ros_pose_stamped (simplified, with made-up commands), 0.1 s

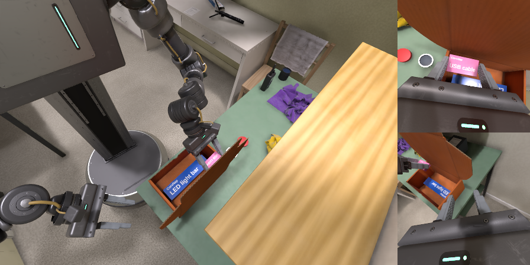R 484 -32 187, 48 63 -62, 80 -60 0, 45. L 481 272 123, 67 13 -73, 18 -98 0, 69. Base. Camera 628 55 720, -38 35 -86, 60 80 6
right_pose: {position: {x: 0.4841, y: -0.0322, z: 0.1874}, orientation: {x: -0.804, y: -0.402, z: -0.393, w: 0.194}}
right_gripper: {position: 0.0452}
left_pose: {position: {x: 0.4811, y: 0.2722, z: 0.1226}, orientation: {x: -0.927, y: -0.084, z: -0.364, w: 0.035}}
left_gripper: {position: 0.0687}
base: {forward: 0.0000, left: 0.0000, turn_left: 0.000}

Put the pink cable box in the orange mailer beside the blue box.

right_pose: {position: {x: 0.4839, y: -0.0321, z: 0.1874}, orientation: {x: -0.804, y: -0.402, z: -0.393, w: 0.194}}
left_pose: {position: {x: 0.4977, y: 0.2443, z: 0.1147}, orientation: {x: -0.933, y: -0.070, z: -0.351, w: 0.027}}
left_gripper: {position: 0.0649}
